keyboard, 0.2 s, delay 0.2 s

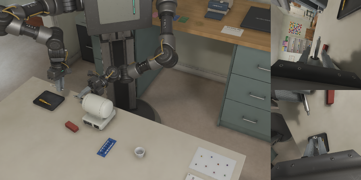R -410 962 1138, -8 99 -15, -49 -17 -86, 15. L -297 980 1073, -69 17 -70, 9 98 15, 40. Base. Camera 1876, -2 66 76, 100 3 0

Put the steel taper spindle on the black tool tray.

R> a16 f28 w8 i2 l1 x15 L> d10 r3 w10
